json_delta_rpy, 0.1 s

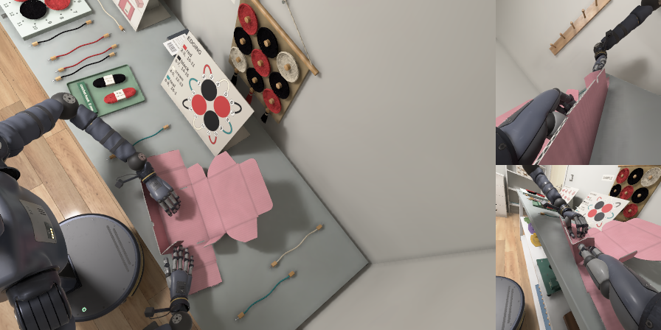R 356 -275 811, -11 40 -91, 64 73 24, 28, tips 55 104 75, 26 143 97, 4 151 105, -18 145 97, -40 123 85. L 454 -58 821, 13 -65 -75, -14 74 -66, 23, tips 16 -33 120, 21 -71 125, 4 -71 125, -12 -72 121, -27 -74 109. Camera 382 -348 2169, 31 21 -93, 85 -49 17

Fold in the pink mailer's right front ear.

{"right": {"position": {"x": 4.7, "y": 7.2, "z": -0.6}, "rotation": {"roll": 0.8, "pitch": 1.7, "yaw": 3.7}, "grip": 0.28, "middle": {"middle_x": 0.2, "middle_y": -1.8, "middle_z": 2.2}}, "left": {"grip": 0.58}}
